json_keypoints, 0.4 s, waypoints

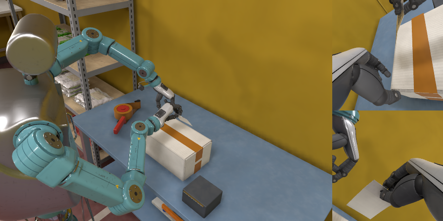R 584 63 1016, 77 29 -57, 54 20 82, 0, tips 15 44 123, 21 54 125, 4 56 124. L 589 204 956, -2 2 -100, -84 54 3, 22, tips 15 -21 124, 15 -73 125, 6 -44 74. Base. Camera 156 -831 1707, 32 76 -56, 93 -38 2
{"right": {"points": [492.1, 28.7, 1085.0, 578.8, 60.9, 1007.9, 589.6, 64.9, 1024.2], "thumb": [14.7, 43.7, 122.5], "index": [21.0, 53.8, 124.7], "middle": [3.9, 55.9, 123.9]}, "left": {"points": [592.0, 202.2, 1075.6, 571.2, 215.7, 956.3, 606.8, 192.7, 955.0], "thumb": [14.7, -20.9, 124.5], "index": [15.3, -72.8, 125.4], "middle": [6.4, -43.9, 74.2]}, "base": [0.0, 0.0, 0.000]}

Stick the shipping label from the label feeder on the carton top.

{"right": {"points": [487.9, 27.2, 1043.3, 574.4, 59.4, 966.0, 585.5, 63.5, 982.7], "thumb": [15.0, 51.9, 119.5], "index": [20.3, 45.1, 121.1], "middle": [4.1, 53.8, 123.1]}, "left": {"points": [592.1, 203.1, 1075.1, 571.3, 216.4, 955.8, 606.9, 193.5, 954.5], "thumb": [14.9, -20.9, 124.5], "index": [15.2, -73.1, 125.5], "middle": [6.4, -44.0, 74.3]}, "base": [0.0, 0.1, 0.000]}
